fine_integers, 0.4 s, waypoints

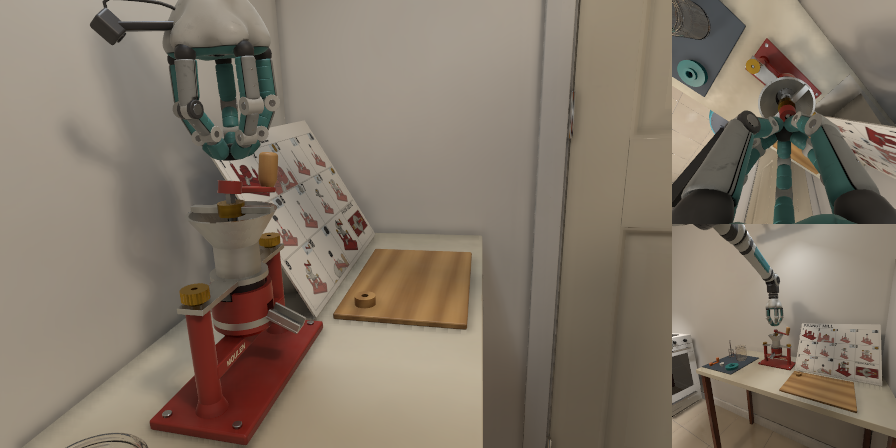R 692 -243 274, -1 0 -100, -56 -83 1, 15, tips 0 -15 146, 14 -4 147, 9 12 146, -9 13 146, -15 -5 146. Base. Camera 624 274 320, -7 -96 -27, -99 9 -6
69175,-24345,27413,29995,-9091,-113,1499,0,-1511,14586,1382,-443,14672,883,1236,14582,-931,1324,14638,-1522,-506,14631,0,0,0

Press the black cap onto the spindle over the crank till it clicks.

69839,-24478,27106,30069,-9048,-34,1729,0,954,12881,-2172,709,11637,-1228,-1650,11790,1135,-1770,11739,1886,863,11637,13,1,0
